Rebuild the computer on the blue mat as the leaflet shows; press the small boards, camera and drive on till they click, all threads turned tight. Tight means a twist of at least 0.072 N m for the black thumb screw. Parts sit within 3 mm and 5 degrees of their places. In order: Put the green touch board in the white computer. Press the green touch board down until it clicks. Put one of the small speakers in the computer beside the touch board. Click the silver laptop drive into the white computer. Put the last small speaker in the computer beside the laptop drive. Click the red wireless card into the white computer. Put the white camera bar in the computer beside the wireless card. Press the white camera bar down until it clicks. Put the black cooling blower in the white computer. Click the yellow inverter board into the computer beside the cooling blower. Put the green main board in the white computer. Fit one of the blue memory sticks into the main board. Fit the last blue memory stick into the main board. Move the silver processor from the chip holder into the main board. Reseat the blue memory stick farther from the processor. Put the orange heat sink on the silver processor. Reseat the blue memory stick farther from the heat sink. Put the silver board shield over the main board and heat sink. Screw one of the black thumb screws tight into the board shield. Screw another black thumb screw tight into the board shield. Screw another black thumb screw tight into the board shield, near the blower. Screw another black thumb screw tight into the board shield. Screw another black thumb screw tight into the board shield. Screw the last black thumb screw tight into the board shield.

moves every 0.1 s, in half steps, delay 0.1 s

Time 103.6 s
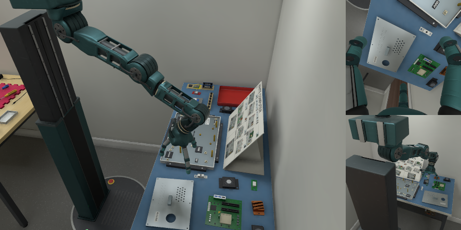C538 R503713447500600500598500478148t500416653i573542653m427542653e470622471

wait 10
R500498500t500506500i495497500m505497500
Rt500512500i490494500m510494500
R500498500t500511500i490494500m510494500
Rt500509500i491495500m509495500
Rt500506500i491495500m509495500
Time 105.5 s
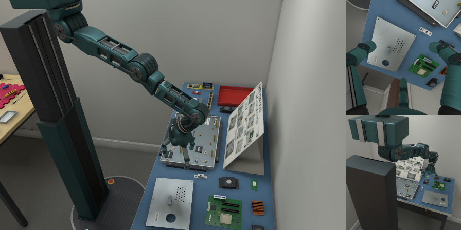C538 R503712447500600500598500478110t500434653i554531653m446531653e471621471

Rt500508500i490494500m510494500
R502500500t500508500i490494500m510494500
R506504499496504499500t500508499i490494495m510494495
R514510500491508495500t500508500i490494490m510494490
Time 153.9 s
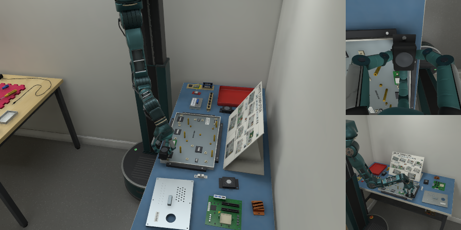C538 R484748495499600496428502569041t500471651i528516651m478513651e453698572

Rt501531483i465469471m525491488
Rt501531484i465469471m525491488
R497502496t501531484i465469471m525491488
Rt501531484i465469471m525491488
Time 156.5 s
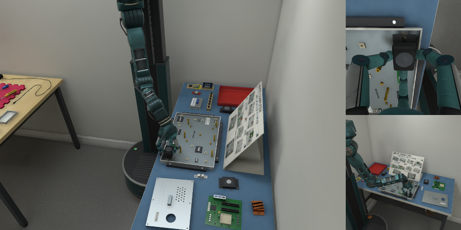C538 R487751497501600497426502567041t500471651i528516651m478513652e454698574

R500510498506500499500t501531484i466467471m525493489
R500512500t501531484i466467471m525493488
R500512500t501531484i466467471m525493488
R500510500t501531484i466467471m525493489
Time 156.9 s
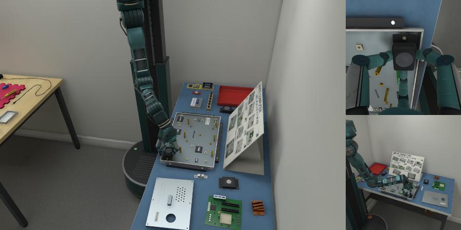C538 R487754497501600501426500567041t500471651i528516651m478513652e455697572

Rt501531484i466467471m525493489
Rt501531484i466467471m525493488
Rt501531484i466467471m525493488
Rt501531484i466467471m525493488
Rt501517493i478483488m513496495
R500500500t500499500i499500500m501500500
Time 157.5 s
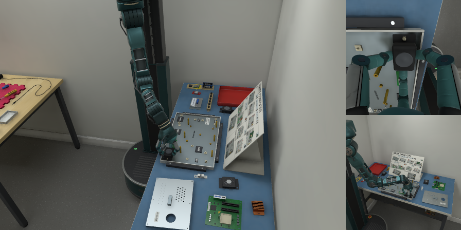C538 R487754497501600501426501567042t500470651i529516651m478513652e455697572

Ri501500500m499500500
R500500500t500499500i501500500m499501500
Rt500499500i501500500m498501500
Rt500498500i501501500m498501500
R500496500t500496500i502501500m496502500
R500488500i503501500m496502500
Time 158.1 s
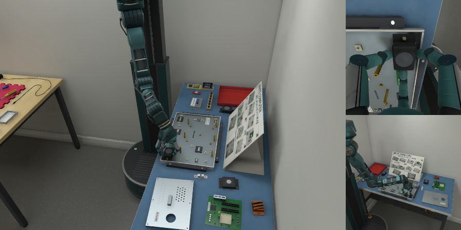C538 R487754497501600501426500567048t500467652i531518652m476514652e454698572

R500478500t500498500i502501500m495503500
R500470500i500500501m494503500
R500474500t500499501
Rm497502501
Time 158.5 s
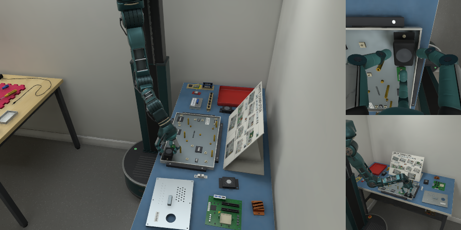C538 R487749497501600501426501567056t500464652i533519652m470517652e454697572

hold
hold
hold
R504486514500492500500t500506500i495497500m505497500
R509472531498484500500t500511500i490494500m510494500
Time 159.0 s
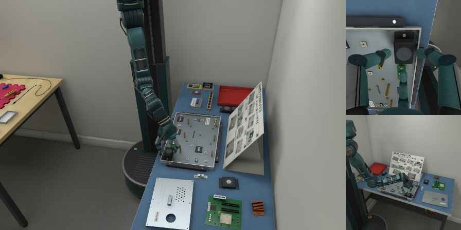C538 R487749497501600501426500567058t500463653i532519653m468519653e455697571

R517470558498472500500t500509500i492495500m508495500
R524476579498462502500t500509497i488493496m512493496
R535484598500452502500t500502500i498499500m502499500
R543490609500446502500t500504499i495497498m505497498
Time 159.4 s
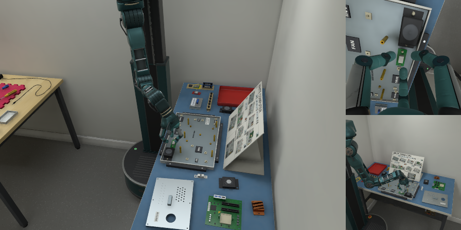C538 R491743510500600499413501549032t500475651i521512651m479512651e454700578

R546494616502442500500t500513495i484491492m516491492
R548496618502440500500t500501500i499499500m501499500
R548498616502440500500t500507497i490494496m510494496
R548502618502438500500t500493504i509505505m491505505
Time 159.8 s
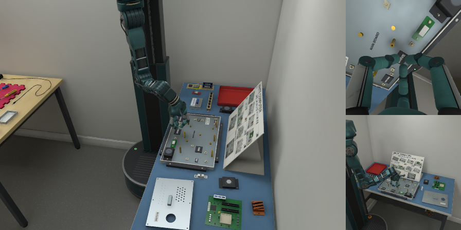C538 R501742533500600499401500510016t500481650i513508648m487508648e452702590

R546504618502440500500
R546504618502440500500i509505504m491505504
R546504618502440500500t500497501
R548506618502438500500
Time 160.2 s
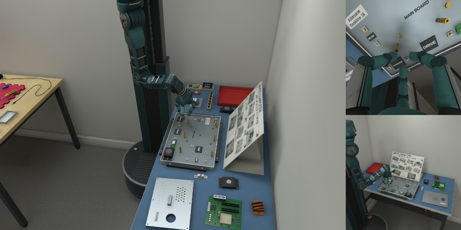C538 R510742558500600499405500468030t500477653i520512652m480511652e449703597

R546508618502438500500
R546508618502440500500
R546508620504440499500
R546508618504440499500
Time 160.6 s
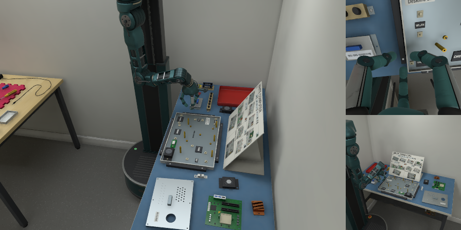C538 R519743582500600498428499431032t500475653i521512652m479512652e449703599

R546510614502442500500
R542512607502444500500
R536512592502452500500
R529516574502462500500
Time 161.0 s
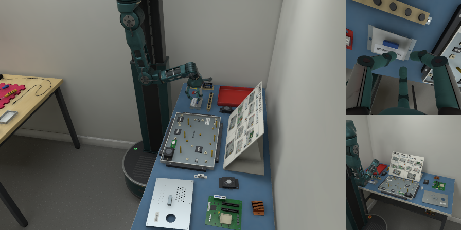C538 R528745604500600499461499408032t500475653i521512652m479512652e456702598

R520524550502476500500
R512528526502486500500
R505520509
hold
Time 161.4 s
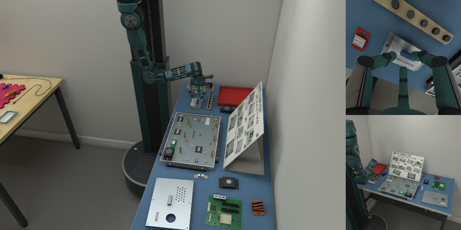C538 R531750613500600499476499403032t500475653i521512652m479512652e462701600

hold
hold
R500512500
R500522498502500502500
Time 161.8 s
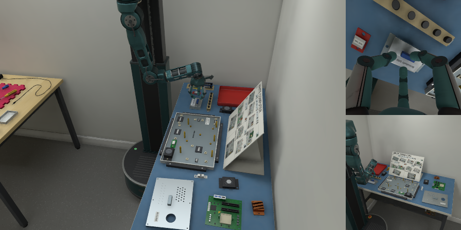C538 R532751613500600500476500403032t500475653i521512652m479512652e462701600

R500526498
R502522500t500503500i498499500m502499500
R500518500t500506500i496498500m504498500
R500512500i496497500
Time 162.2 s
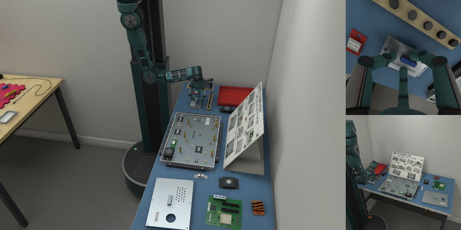C538 R532756613499600501476500403030t500477653i520512653m480512652e462701599

R500506500t500506500i496497500m504497500
Rt500505500i496497500m504497500
Rt500505500i496497500m504497500
Rt500506500i495497500m505497500
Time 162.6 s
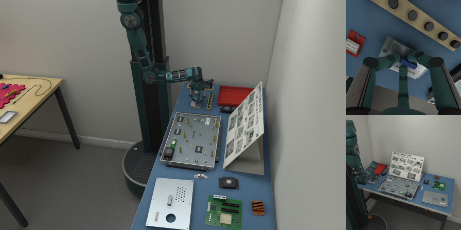C538 R532757613500600500476500403018t500484653i516509653m485509653e462701599

Rt500506500i495497500m505497500
Rt500500499i495497500m505497500
Rt500506497i493496496m507496496
Rt500515491i482490488m517490488
Rt500523487i473485479m526485479
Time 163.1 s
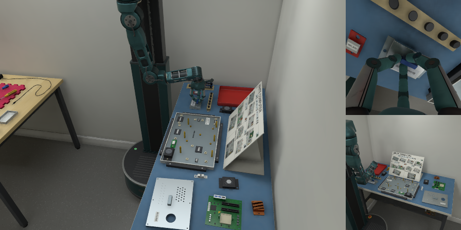C538 R532756613500600500476500403012t500486653i513507654m488507654e462701599

Rt500523486i472484478m528484478
R500496500
R498480498500496498500t500521487
R495466495499490496500
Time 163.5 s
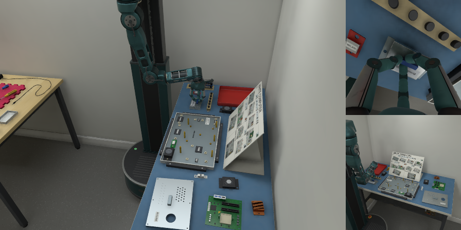C538 R532757613500600500476500403008t500490651i511507652m489506652e462701599

R486466488497478492500
R477474481494466489500
R468484475489452481500
R461490467484442476500
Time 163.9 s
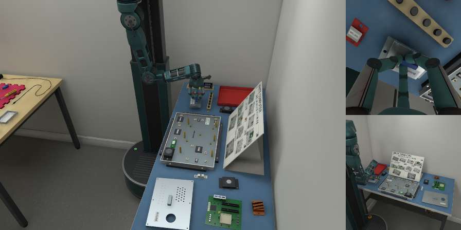C538 R529751611505600499490499400008t500490651i511507652m489506652e459702599

R456490464477436471500
R454486462471434468500
R456482462465434467500
R458480460461436467500
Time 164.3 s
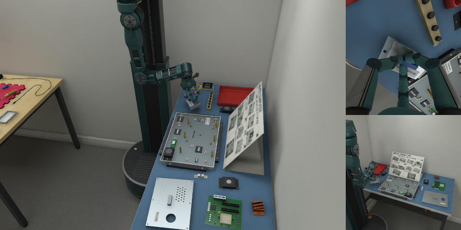C538 R521748604527596491531483407008t500490651i511507652m489506652e447703600

R461478457457438472500
R463476453454438477500
R467476444451436483500
R470478438450434491500
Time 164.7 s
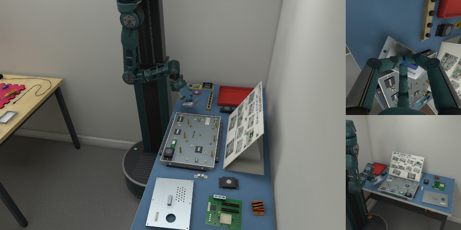C538 R514744595552584483560450438008t500490651i511507652m489506652e431701603

R474484433450436502500
R477490427451436509500
R482496422455436521500
R486502419460436530500t500520488i472485479m528485479
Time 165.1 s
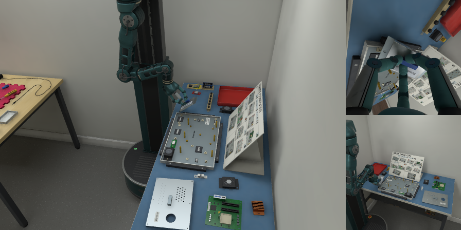C538 R508740581562577483577437491008t500490651i511507652m489506652e424700606

R490508419465436538500
R490510419472438543500
R488506421479438550500
R484502421486440553500
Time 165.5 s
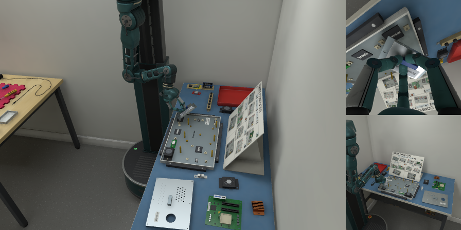C538 R504741565548587489582460541008t500490651i511507652m489506652e434702606

R478496420492438554500
R471492417495438549500
R467492418498438539500
R466498424498440529500
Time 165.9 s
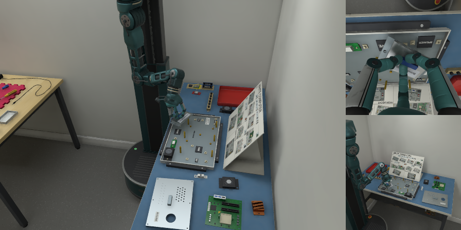C538 R499741549516599498565491576008t500490651i511507652m489506652e448703599

R479510442499446518500i472485479m528485479
R494520462498454510500i472485478m528485478
R509532478496466503500i472485478m528485478
R515538490496476501500i472485479m528485479
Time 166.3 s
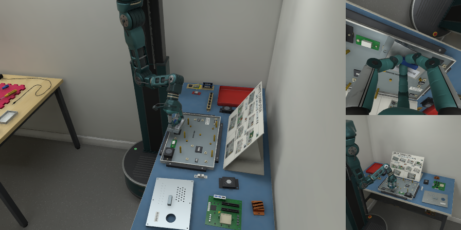C538 R493743537501600501532498595008t500490651i511507652m489506652e451703596

R510530497i472485479m528485479
R504516499i472486479m528485479
R502506500i472486479m528485479
Rt500519489i472486479m528486479
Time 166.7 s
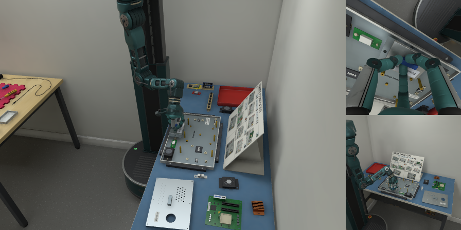C538 R495749536500600500522500598008t500490651i511507652m489506652e450703596

R500500500i472486479m528486479
R500500500i472486479m528486479
Ri472486479m528486479
Ri472486479m528486479
Ri472486479m528486479
R498504500500498500500i472486478m528486478
R498508498502498500500i472486478m528486478
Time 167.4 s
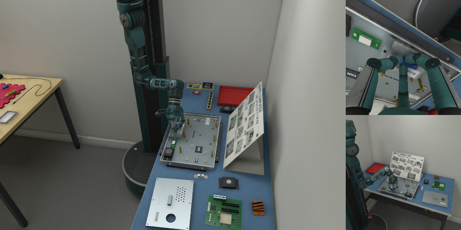C538 R495750536500600500522500597008t500490651i511507652m489506652e450703597

R498508498i472486479m528486479
R502506498i472486479m528486479
R500510500i472486479m528486479
R500512502i472486479m528486479
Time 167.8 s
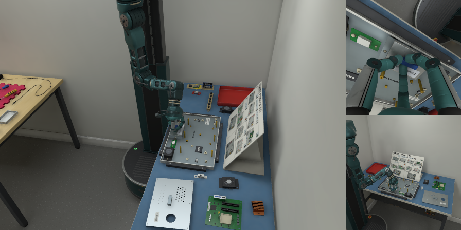C538 R495752536500600501521499598008t500490651i511506652m489506652e450703597

R498510502i472486479m528486478
Ri472486479m529486478
Ri472486479m529486478
Ri472486479m529486478
R500504500i472486479m529486478
R500510500i472486479m529486478
R500518500i471486479m529486478
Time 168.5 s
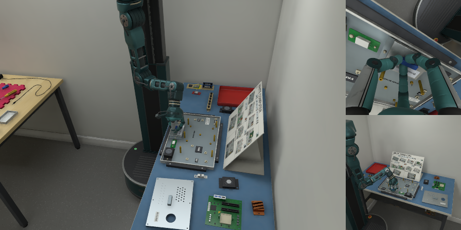C538 R495753536501600500522500598007t500490651i511506652m489506652e450703597

R500522500i472486479m528486478
R500526500t500521487i473485480m527485480
R498528500502500502500
R498530502
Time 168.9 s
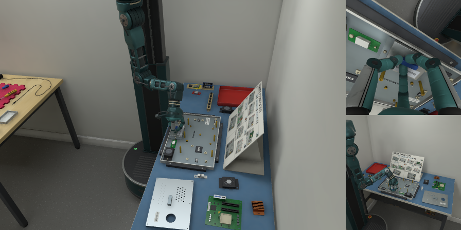C538 R495753536501600499522500598007t500490651i511507651m489506651e450703597

hold
hold
R498520500
R498512502
R498506502
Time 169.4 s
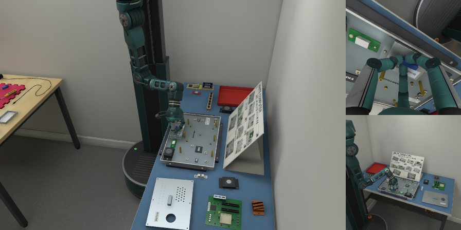C538 R495753536501600500521500598007t500490651i511506651m489506651e450703597

R498502502
R498500502
hold
hold
Rt500511494i485492491m515492491
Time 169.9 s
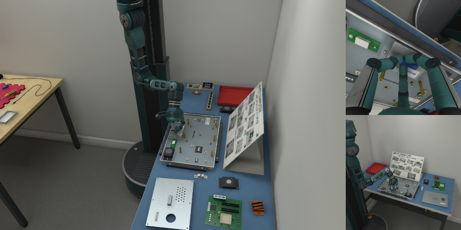C538 R495753536500600500522499598007t500490651i511507651m489506652e450703597

R498498502t500499500i499500500m501500500
Ri501500500m499500500
Rt500499500i501501500m499500500
R500500500t500499499i501501499m499501499
R500498500t500498499i502501499m499501499
R500484500t500493500i505503500m495503500
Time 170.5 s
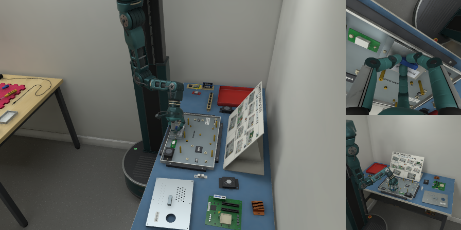C538 R495753536500600501521499598013t500487651i514508652m486508652e450703597

R500470500t500493501m495503500
R500476500i503502501
Rm499501501
hold
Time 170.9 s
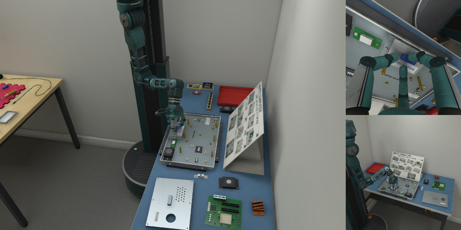C538 R495749536500600501521499598025t500480652i518510652m482511652e450703596

hold
R511488506500504500500t500493500i505503500m495503500
R526476514500508500500t500488500i510506500m490506499
R548472523500512500500t500483500i514508500m486508499
R564480533500518500500t500482500i516509500m484509500
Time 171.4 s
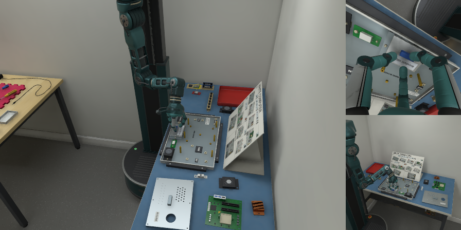C538 R497746537500600501524499597035t500474652i522513652m478513653e452703595

R579486543500522500500t500484500i515509500m485509500
R588490549500526498500
R591498555501528496500
R590506557501530492500m498501500
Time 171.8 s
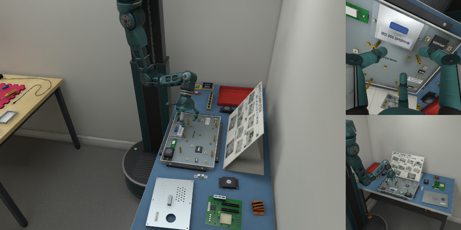C538 R512743545501600500538500592074t500454652i539522652m461522652e462701592

R588514558500530490500
R584520558500530486500
R575522555502528486500
R564518549502526486500
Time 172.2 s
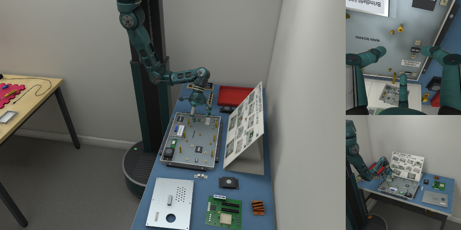C538 R531746557507600498557497582078t500453652i541524652m459524652e474698592

R550512539502520488500
R535508531500516490500
R519504517501508494500
hold
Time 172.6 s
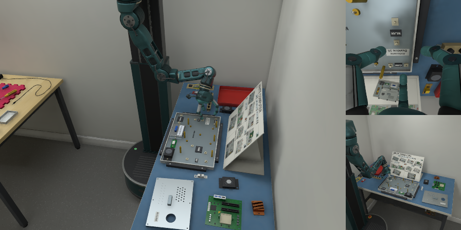C538 R542748566515599497568492573078t500453652i541524652m459524652e481695593

hold
hold
B502500503
B506500511
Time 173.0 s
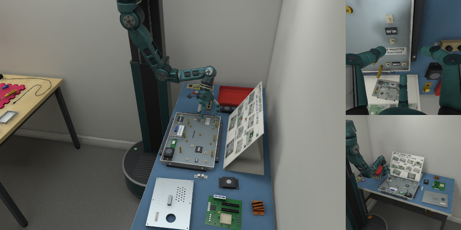C538 R543749566516599497569491572078t500453652i541524652m459524652e481695593

B513500523
B520501536
B528501548
R500502498 B534502558
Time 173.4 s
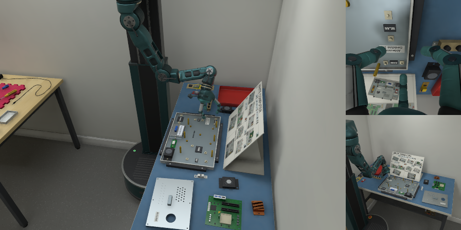C538 R545749568517599498565491576078t500453652i541524652m459524652e481695591

B539502566
B542503574
R502500500 B545503578
B547504582
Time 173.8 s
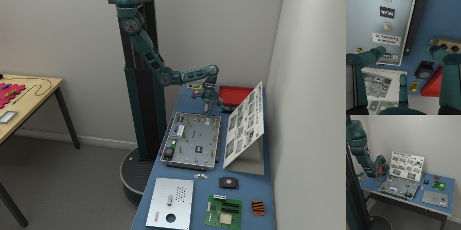C538 R551749570517599501550491586078t500453652i541524652m459524652e484695582

B548504582
B547504580
B546503576
B543503573
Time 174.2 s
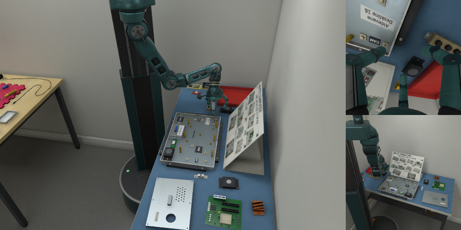C538 R558749576516599505528490595078t500453652i541524652m459524652e490695572

B539503567
B534502559
B529502547
B522501536
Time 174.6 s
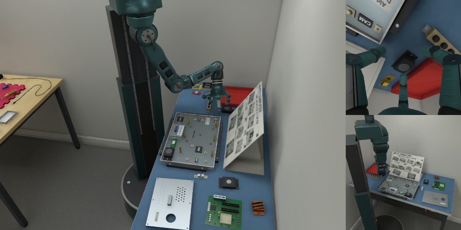C538 R563749581514599508509490599078t500453652i541524652m459524652e497695564

R500500500 B514501525
B507501512
R497498501
R497498501
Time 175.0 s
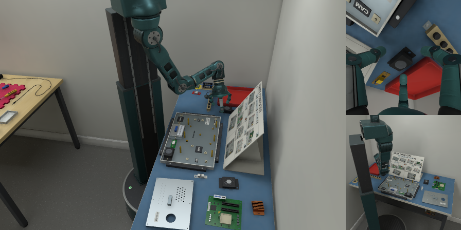C538 R564749583514599509501490600078t500453652i541524652m459524652e501695561

hold
hold
R522502507498502506500 B500500500
R540502515495504511500
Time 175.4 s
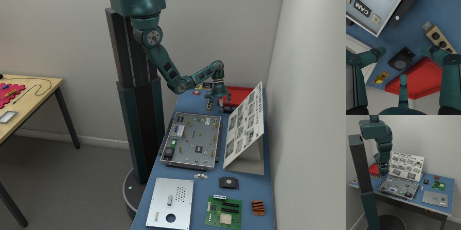C538 R564749583514599509502491600078t500453652i541524652m459524652e500695561

R550500519493506514500
R541502518492508516500
R529500515494510513500
R513498509494510508500
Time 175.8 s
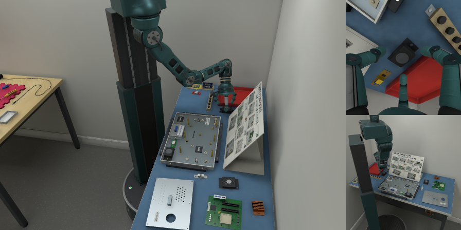C538 R572749586505600504506495600078t500453652i541524652m459524652e514686568

R502508504494508505500
R499516502495506504500
R499514502
hold
